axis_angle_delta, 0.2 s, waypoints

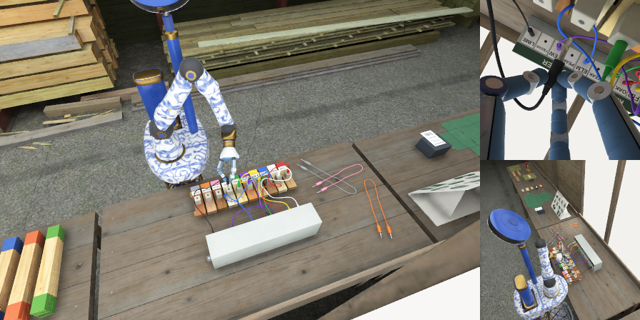R 347 249 151, 83 -24 -50, 26 97 -3, 6, tips 0 -24 146, 8 0 148, -2 0 144. Base. Camera 1000 113 1092, -61 18 -77, 31 95 -3

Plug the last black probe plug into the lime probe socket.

position: 0.0 -0.1 -1.5; rotation: 0.23 0.97 -0.02 0.4; gripper: 1.9; thumb: 0.0 1.7 -0.8; index: -2.8 -1.3 -2.2; middle: 2.1 -1.1 -1.7
base: 0.0 -0.1 0.0
